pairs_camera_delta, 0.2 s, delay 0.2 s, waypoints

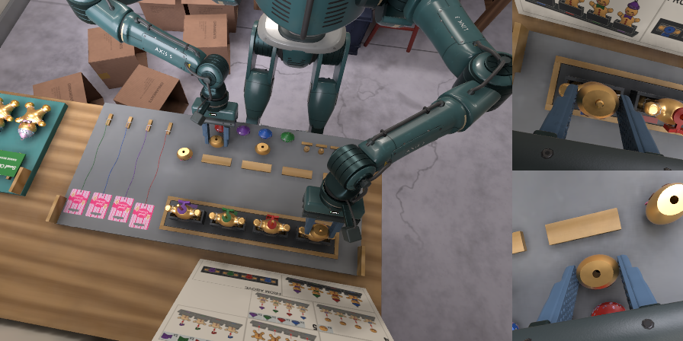R -111 -86 783, -7 67 74, -99 -15 5, 44. L 144 134 619, -8 67 74, -99 -15 4, 44. Base. Camera 746, 1 -35 -94

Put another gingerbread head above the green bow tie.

R: position x=+3 y=-2 z=-48 rotation rx=+0.1 ry=+0.3 rz=-0.1 grip=-10 | L: position x=+0 y=+0 z=+0 grip=-9 | base forward=+0 left=+1 turn_left=+0.0
